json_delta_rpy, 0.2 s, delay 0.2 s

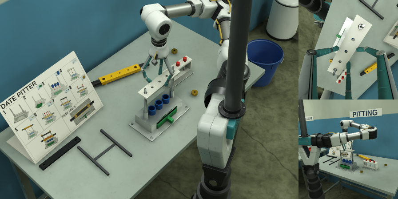R 359 -258 225, 0 -1 -100, 94 -33 0, 61, tips 0 -42 199, 29 18 199, -30 18 199. Base. Camera -115 945 1503, 27 -62 -74, -92 -39 0

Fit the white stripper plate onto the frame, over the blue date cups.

{"arm": {"position": {"x": 0.3, "y": 0.5, "z": -19.7}, "grip": 0.26}}
